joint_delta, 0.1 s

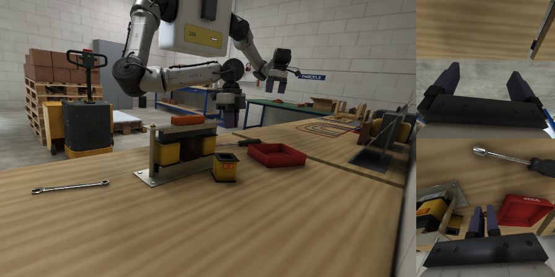R joints 31 25 -54 106 35 -97 49, 447 -100 112, 13 4 -99, -13 99 3, 9. L joints -25 58 13 144 60 -104 39, 249 373 228, 0 0 -100, 0 -100 0, 94. Torso joints 527. Base. Camera 962 -583 252, -77 58 -27, 58 81 10

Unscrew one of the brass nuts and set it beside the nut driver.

R468455555465474447708491 L499500501500500500499500 B500500500
